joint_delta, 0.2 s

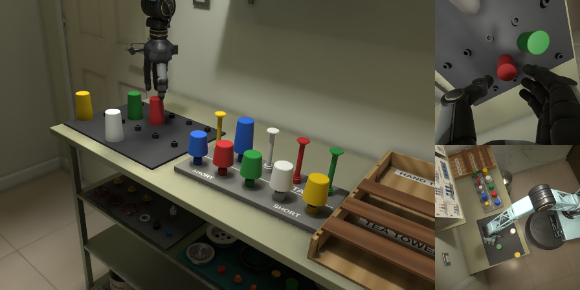R joints 0 41 6 100 -2 38 -58, 749 62 138, 2 4 -100, 44 90 5, 58, tips 0 -42 176, 30 39 178, 0 40 178, -30 39 178. Torso joints 609. Camera -3 -940 540, 66 61 -44, 70 -71 6

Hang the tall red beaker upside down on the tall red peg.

R499512499502498486501501t500500500i500500500m500500500r500500500
